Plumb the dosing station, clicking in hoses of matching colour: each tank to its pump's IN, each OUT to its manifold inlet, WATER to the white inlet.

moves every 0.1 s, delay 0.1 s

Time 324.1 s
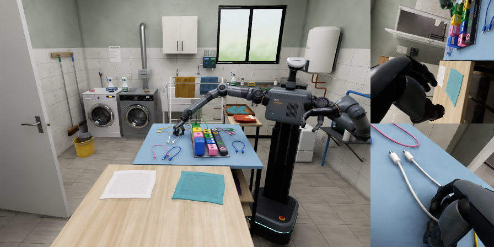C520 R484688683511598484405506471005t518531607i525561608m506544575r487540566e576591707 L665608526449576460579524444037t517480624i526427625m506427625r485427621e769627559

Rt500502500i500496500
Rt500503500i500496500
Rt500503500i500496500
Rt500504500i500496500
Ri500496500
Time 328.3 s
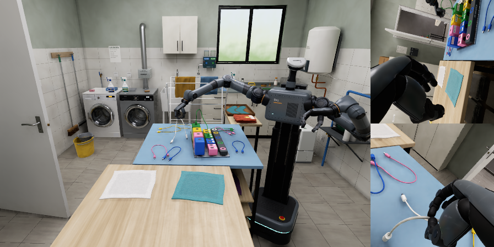C520 R486647675511598483405505469000t518536608i524551610m506545563r486543556e587574718 L665608526449576460579524444037t517480624i526427625m506427625r485427621e769627559

R503485492
R504481491
R504477489500499500500
R505474488
R506470486500499500500
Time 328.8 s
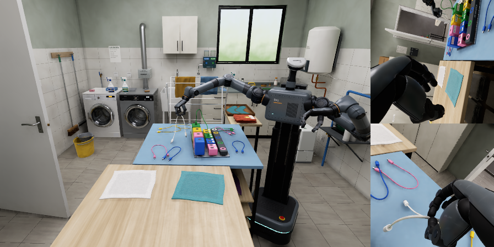C520 R488638671511598483406505468000t518536608i524551610m506545563r486543556e588572720 L665608526449576460579524444037t517480624i526427625m506427625r485427621e769627559

R506467485500499500500
R508463484
R509459484500499499500e501501502
R509457484
R510457484500499500500
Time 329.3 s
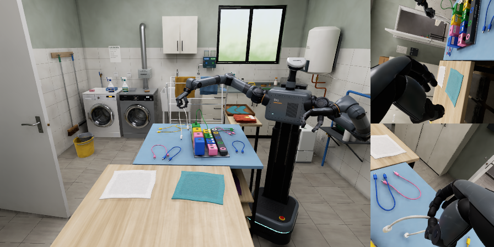C520 R492619663512598484406506466000t518536608i524551610m506545563r486543556e590571721 L665608526449576460579524444037t517480624i526427625m506427625r485427621e769627559

R512459486500499500500t501509495i500491494m500500501
R514459486500499500500t500508496i499492495
R516461485500499500500
R518464484500498500500t501510495i499491494
R521468483500498500500t501511494i499489492
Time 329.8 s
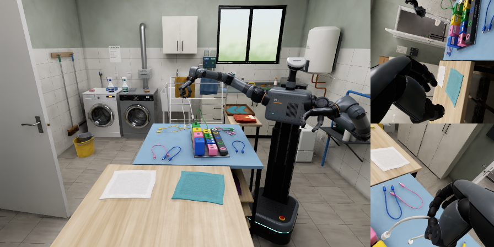C520 R499596655511598484407505465000t518536608i524551610m506545564r486543556e590570720 L665608526449576460579524444037t517480624i526427625m506427625r485427621e769627559

R524471481501498500500t501513493i499488491
R527474479501498500500t501511494i499489492
R530478477501497501500t501513493i499488491
R533483475501497501500t502514492i499487490
R535487473501497501500t502516491i499485489
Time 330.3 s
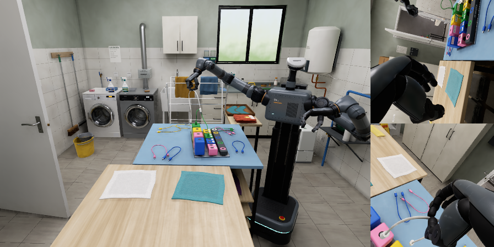C520 R511582645511598486408505462000t518537608i524551610m506545564r486543556e589570719 L665608526449576460579524444037t517480624i526427625m506427625r485427621e769627559

R537491472501496501500
R539494470501496501500
R541496469501496501500
R542499468501496501500
R542500467501495500500
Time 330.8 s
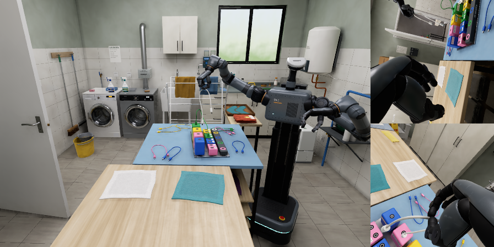C520 R533576629509599489411503455000t518537608i524551610m506545564r486543556e589569718 L665608526449576460579524444037t517480624i526427625m506427625r485427621e769627559

R543500467501495500500
R543500467501495501500
R542500468501496501500
R542500468501496501500e487498476
R542500468501495501500
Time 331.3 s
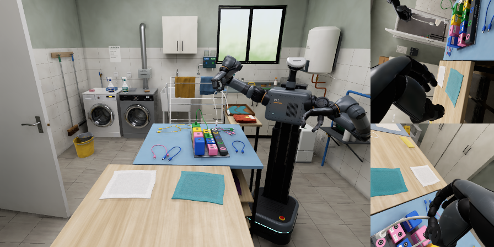C520 R557576611507599492415502448000t518537608i524551610m506545564r486543556e583570710 L665608526449576460579524444037t517480624i526427625m506427625r485427621e769627559

R541499469501495501500
R539500470501496501500
R535500473501496501500
R531500476501497501500
R527500479501497501500
